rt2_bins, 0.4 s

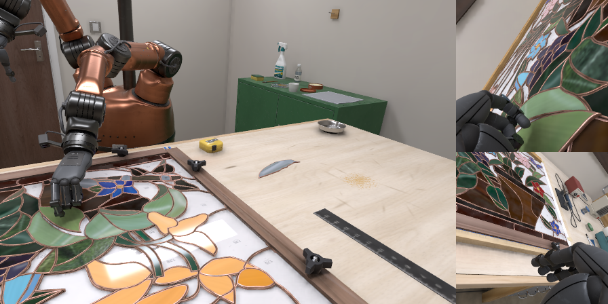R 534 -58 184, 0 0 -100, 100 0 0, 81, tips 13 -10 103, 18 89 104, 3 90 105, -11 90 102. L 761 293 7, 20 8 -98, -92 -34 -22, 25, tips 13 -13 90, 13 -66 91, 5 -36 62, -9 -34 55. Camera 1188 677 351, -91 -18 -38, -22 97 6

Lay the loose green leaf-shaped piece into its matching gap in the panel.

0 128 128 128 128 128 128 0 128 128 128 128 128 128 128 128 128 128 128 128 126 125 128 128 125 128 175 128 128 128 128 128 128 128 128 128 128 128 128
